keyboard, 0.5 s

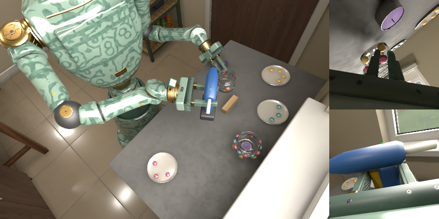R 73 587 399, 98 0 -20, -20 0 -98, 50. L 156 782 676, 51 50 -70, 71 -70 2, 18. Base. Camera 1625, -13 84 52, 99 16 0

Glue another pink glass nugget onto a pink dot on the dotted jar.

R> x2 L> s8 x3
